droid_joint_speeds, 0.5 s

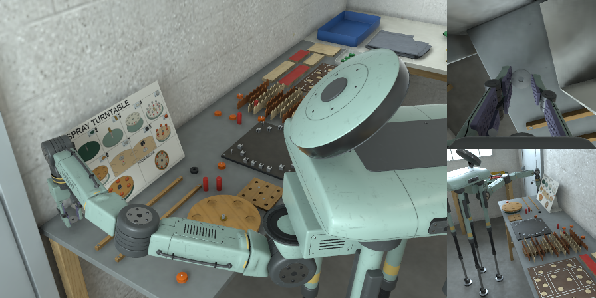R joints 1 104 92 57 -102 -93 1, 797 -342 49, 4 -4 -100, -87 -50 -1, 29. Torso joints 604. Base. Camera 468 742 992, -10 -82 -56, -99 12 -1

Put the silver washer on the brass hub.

[-0.58, 0.16, -0.24, 0.93, -0.20, -0.07, -0.40, 1.00, 0.001, 0.000, 0.000, 0.000]
